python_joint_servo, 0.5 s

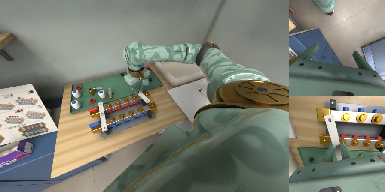R joints 77 60 -75 120 121 -117 100, 400 -270 1019, 0 -2 -100, 4 100 -2, 22. L joints 88 120 -68 137 -118 121 -173, 204 463 1123, 0 1 -100, -50 87 0, 110. Torso joints 377. Base. Head -42 50. Camera 110 -52 1410, 48 -43 -77, -67 -74 0
right.servo_j([1.352, 1.046, -1.303, 2.101, 2.111, -2.041, 1.753])
right.gripper.move(0.022)
left.servo_j([1.531, 2.087, -1.187, 2.386, -2.058, 2.107, -3.011])
left.gripper.move(0.110)
torso.move(0.377)
base.move(0.000, 0.000, 0.000)
head.move(-0.732, 0.872)

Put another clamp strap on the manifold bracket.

right.servo_j([1.353, 1.132, -1.361, 2.250, 2.079, -1.974, 2.086])
right.gripper.move(0.019)
left.servo_j([1.531, 2.087, -1.187, 2.387, -2.058, 2.107, -3.011])
